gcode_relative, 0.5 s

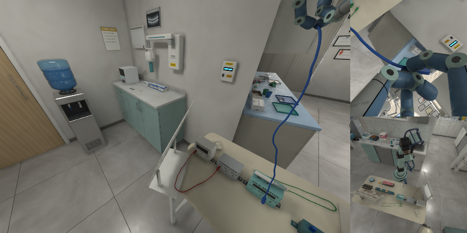R 398 -48 1548, 63 -7 -78, 77 -8 63, 14, tips 0 28 102, 7 2 128, -10 2 129. Base. Camera 64 217 1521, 85 7 -52, 8 -100 0

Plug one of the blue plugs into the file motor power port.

G91 G1 X-5.1 Y2.9 Z-20.7 A0.1 B3.8 C0.1 S0.4
